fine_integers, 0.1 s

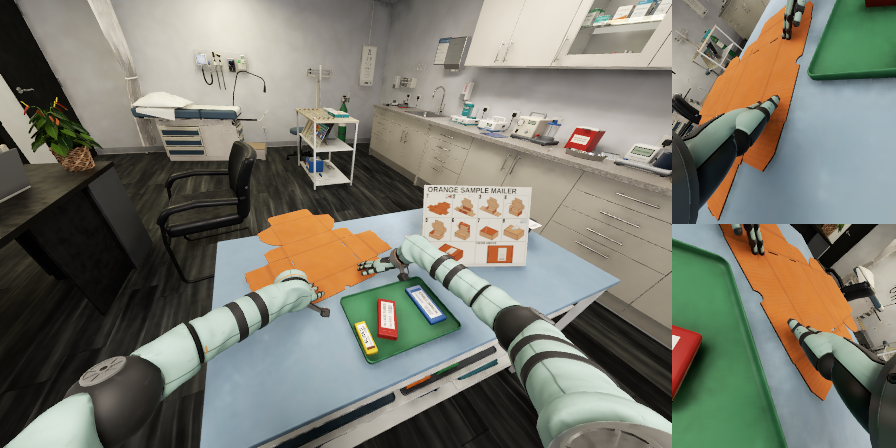R 568 -410 -2, -10 -6 -99, 87 49 -12, 27, tips 47 87 62, 22 121 81, 1 132 81. L 538 -143 -2, -11 7 -99, -86 50 12, 28, tips 46 -87 63, 23 -122 80, 7 -133 79. Base. Head -23 26. Camera 154 -39 586, 75 -35 -56, -38 -92 5
56752,-40971,-180,-15563,-26645,1607,2694,4716,8702,6243,2219,12068,8090,110,13245,8104,53845,-14284,-247,15327,-26695,-1682,2751,4628,-8739,6270,2329,-12158,7976,682,-13342,7913,0,0,0,-3975,4619

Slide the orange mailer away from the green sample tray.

56610,-38164,-680,-15289,-26478,2112,1140,4651,8688,6240,2269,12002,8168,610,12245,9104,53794,-11252,-626,15297,-26460,-2126,1213,4611,-8688,6325,2229,-11958,8276,482,-12342,9113,-12,17,1,-3954,4623
